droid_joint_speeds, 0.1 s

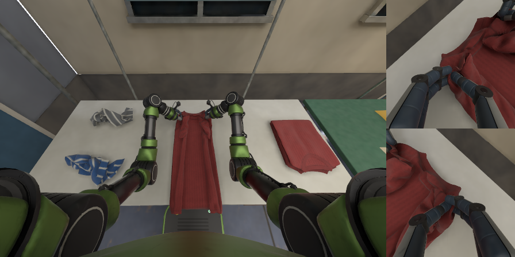R joints 0 26 88 45 -110 40, 684 -96 864, 55 34 -76, 74 -63 25, 0, tips 0 -6 145, 12 -2 145, -12 7 147. L joints -1 24 91 45 -110 43, 672 91 864, 56 -33 -76, -72 -64 -25, 0, tips 0 8 146, 12 -6 147, -12 -6 147. Torso joints 523. Base. Head 0 55. Camera 107 0 1517, 57 0 -82, 0 -100 0

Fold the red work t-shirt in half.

[0.03, -0.26, 0.50, -0.06, -0.01, -0.33, 1.00, 0.000, 0.000, 0.000, 0.000, 0.000, 0.000, 0.000, 0.000, 0.000, 0.02, -0.27, 0.50, -0.11, 0.01, -0.33, 1.00, 0.000, 0.000, 0.000, 0.000, 0.010, -0.010, 0.000, 0.000, 0.000, 0.000, 0.000, 0.000, 0.00, 0.00, 0.00]
